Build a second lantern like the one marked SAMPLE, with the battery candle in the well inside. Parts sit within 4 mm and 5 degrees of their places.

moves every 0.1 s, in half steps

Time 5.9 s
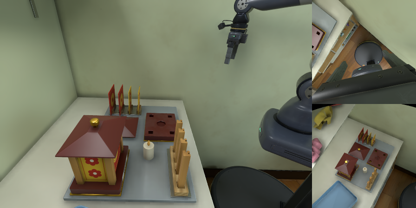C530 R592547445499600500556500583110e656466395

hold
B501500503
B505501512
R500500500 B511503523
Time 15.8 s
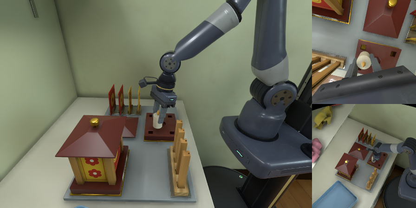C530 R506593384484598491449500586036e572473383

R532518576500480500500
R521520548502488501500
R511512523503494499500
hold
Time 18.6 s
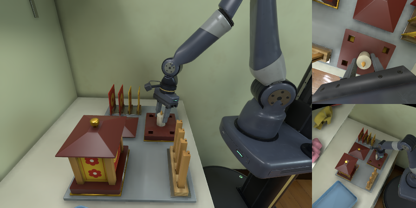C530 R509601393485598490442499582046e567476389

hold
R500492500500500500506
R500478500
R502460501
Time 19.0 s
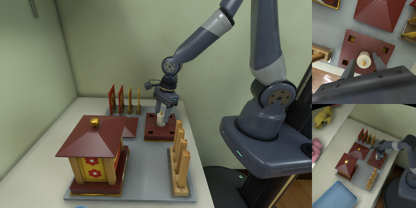C530 R509599393485598490442499582052e569475389

R502444501
R504434491500494500480
R509428473504484497500
R518432451508468497500
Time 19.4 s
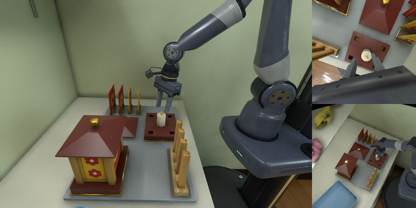C530 R510585390486599491437499578040e580470386

R524440434511452496500
R527448422512440495500
R530456417512434495500
R531464415510432494500
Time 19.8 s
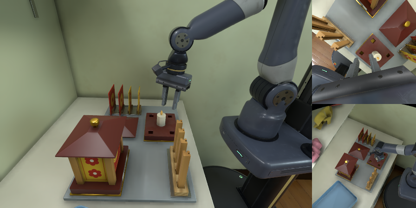C530 R516573374492600495411495545032e590468380

R531472410510430494500
R526486421508440493500
R519500444504460493500
R512508468500480496500
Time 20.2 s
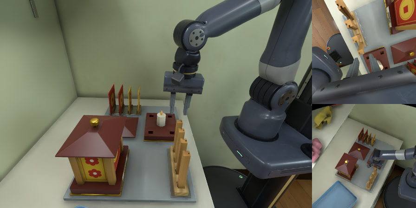C530 R521569357498600500400498503032e592467377

R506506487501492498500
R501502498500498500500
hold
hold
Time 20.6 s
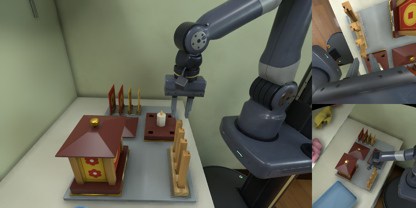C530 R522570355499600500400499500032e591467376

R502498501
R502502501
R501514498
R500526496
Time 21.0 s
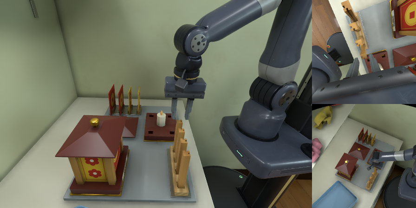C530 R522573355499600500400499500032e591468376

R501536498
R502538501
R502534501498500499500
R500528500
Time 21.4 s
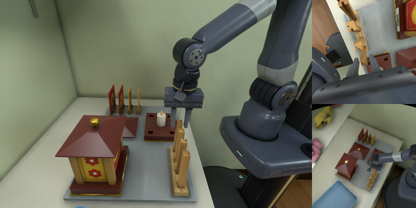C530 R522580355499600499400499500032e586469375

R499518502500500500500
R502510501
R502504501
hold
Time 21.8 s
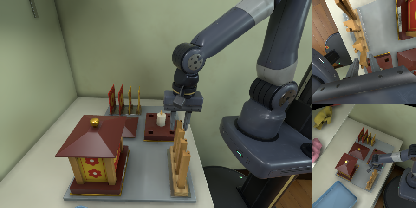C530 R522582355499600500400499500032e584469374

R499498502500500500468
hold
hold
R502500501
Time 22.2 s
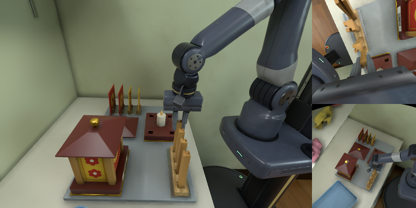C530 R522582355499600500400499500017e584469374

hold
hold
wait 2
R500488500
R500474500
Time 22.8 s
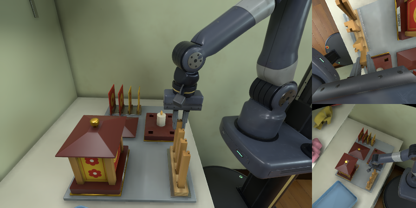C530 R522581355499600500400499500017e584469374

R501460503
R497452505
R481454520
R463464539
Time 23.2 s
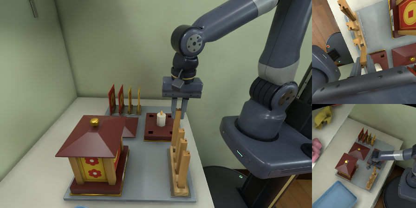C530 R519571358499600500400499500017e589468376

R445480557
R432492569
R428504574
R431512571
